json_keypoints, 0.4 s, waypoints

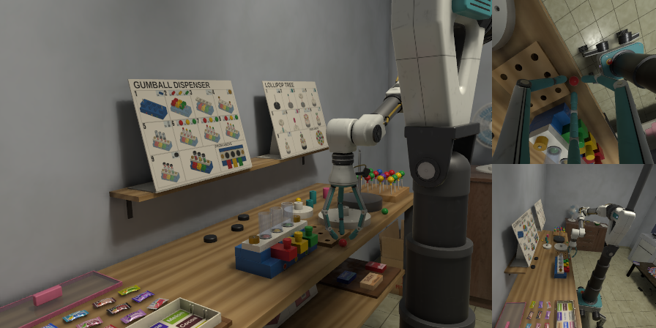R 325 -157 839, 0 0 -100, -64 77 0, 36, tips 0 -24 200, 21 12 200, -21 12 200. Base. Camera -308 808 1235, 72 -68 -16, -69 -72 -4
{"arm": {"points": [325.3, -157.7, 959.5, 342.8, -178.7, 839.3, 306.9, -135.9, 839.6], "thumb": [0.0, -24.2, 199.7], "index": [20.8, 12.5, 199.9], "middle": [-21.2, 12.4, 200.0]}, "base": [0.0, 0.0, 0.000]}

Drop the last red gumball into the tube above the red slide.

{"arm": {"points": [324.3, -156.0, 940.5, 342.6, -177.7, 820.6, 306.7, -134.9, 820.4], "thumb": [0.0, -22.7, 199.7], "index": [19.3, 11.6, 199.8], "middle": [-19.8, 11.4, 199.9]}, "base": [0.0, -0.1, 0.000]}
